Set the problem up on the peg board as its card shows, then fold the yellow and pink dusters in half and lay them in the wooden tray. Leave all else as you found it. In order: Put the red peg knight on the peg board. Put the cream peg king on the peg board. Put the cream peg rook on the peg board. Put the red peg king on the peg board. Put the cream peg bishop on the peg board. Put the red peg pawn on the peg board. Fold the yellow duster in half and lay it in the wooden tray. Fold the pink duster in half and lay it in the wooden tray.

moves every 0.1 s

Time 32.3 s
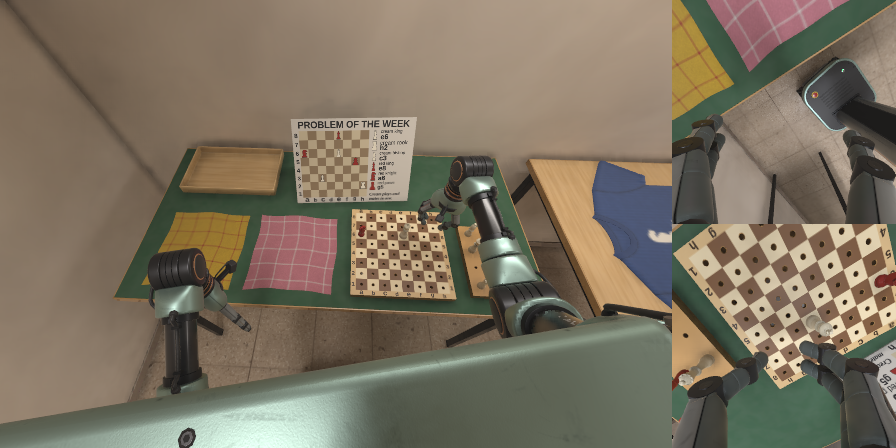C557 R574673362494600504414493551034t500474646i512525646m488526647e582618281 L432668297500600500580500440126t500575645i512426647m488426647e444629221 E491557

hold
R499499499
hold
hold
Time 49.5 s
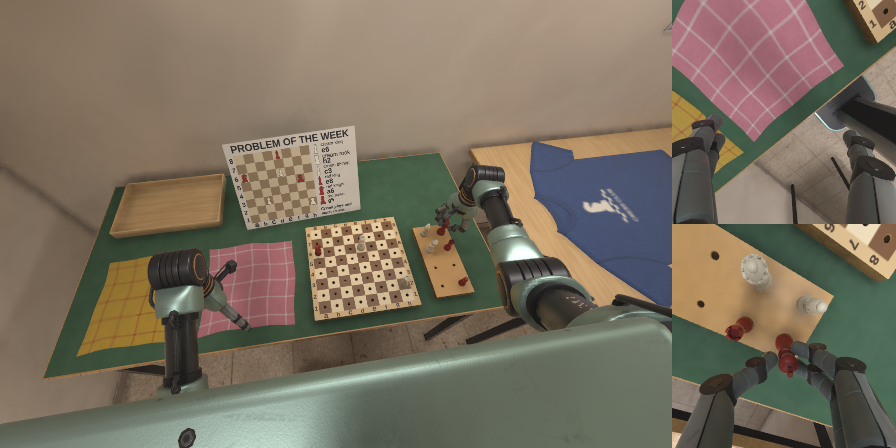C557 R592687370496600505438493578012t500485645i512515647m488514647e584612290 L432668297500600500580500440126t500575645i512426647m488426647e444629221 E491557

Rt500504500i500495500m500495500
Rt500504500i500495500m500494500
Rt500499500i500495500m500494500
Rt500504498i500497498m500496498
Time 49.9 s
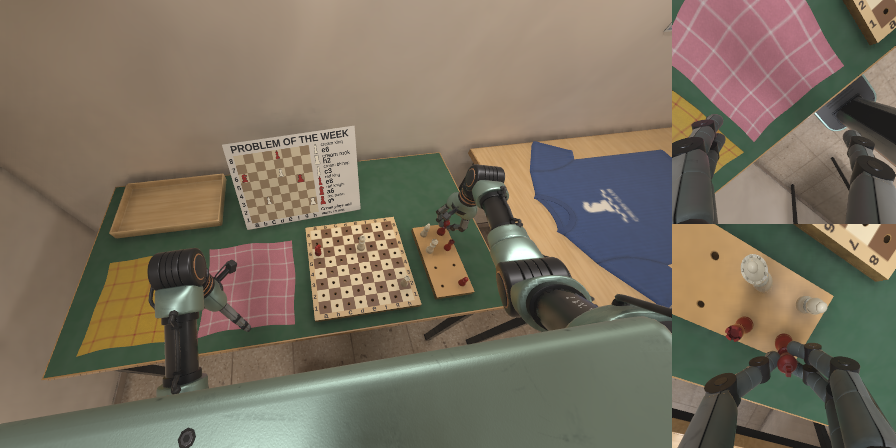C557 R592687370496600505438493578006t500487646i512511647m488510648e584612290 L432668297500600500580500440126t500575645i512426647m488426647e444629221 E491557

Rt500510495i500493496m500493496
Rt500515493i500492495m500492495
Rt500511495i500494497m500494496
R500497498t500510496i500493497m500492497
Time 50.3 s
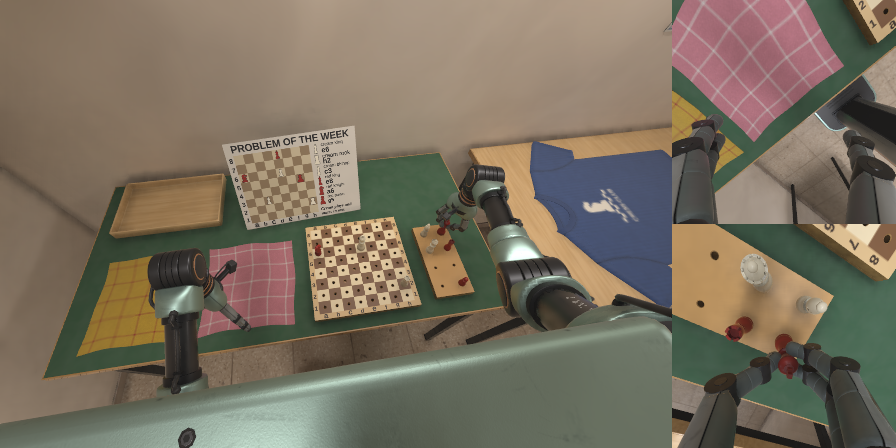C557 R592687370496600505438493578003t500490644i512510646m488509646e584612290 L432668297500600500580500440126t500575645i512426647m488426647e444629221 E491557

R500490498
R500482499
R500475499
R499468498
